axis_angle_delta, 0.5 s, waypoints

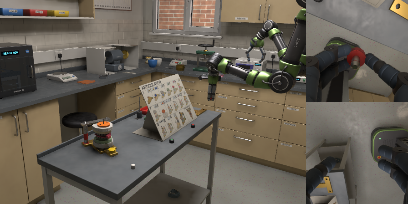R 427 -391 333, 0 0 -100, -100 -3 0, 61, tips 0 -40 146, 12 39 147, -12 38 147. L 521 117 163, 5 -8 -100, 34 -94 10, 17, tips 0 18 145, 12 -16 147, -12 -16 147. Base. Camera -48 1576 590, 53 -80 -29, -83 -56 2

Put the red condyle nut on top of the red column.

right position: 0.0 0.0 0.0; gripper: 6.2; thumb: 0.0 0.0 0.0; index: 0.0 0.0 0.0; middle: 0.0 0.0 0.0
left position: -0.4 0.2 0.8; rotation: -0.23 0.11 -0.97 2.1; gripper: 0.3; thumb: 0.0 -0.6 -0.2; index: 0.0 0.6 -0.2; middle: 0.0 0.5 -0.2
base: 0.0 0.0 0.0
